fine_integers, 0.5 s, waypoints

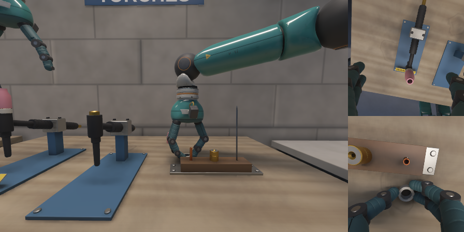R 547 -106 23, -4 1 -100, 1 100 1, 18, tips 0 -20 145, 12 13 145, -12 19 146. L 582 314 257, 0 0 -100, 0 -100 0, 126, tips 0 75 145, 12 -74 147, -12 -74 147. Base. Camera 187 -14 161, 98 -15 -9, -15 -99 0
54655,-10636,2328,-141,-30993,-170,1849,0,-1977,14469,1151,1285,14549,-1152,1878,14649,58171,31415,25730,31413,22,4,12610,0,7514,14544,1152,-7408,14653,-1152,-7408,14653,0,0,0

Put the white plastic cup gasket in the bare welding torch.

54597,-10624,2883,-207,-30989,-244,306,0,-1729,14470,1152,1303,14562,-1151,1510,14564,58178,31412,25683,31413,23,3,12610,0,7515,14544,1152,-7408,14653,-1152,-7408,14653,-1,-4,-1
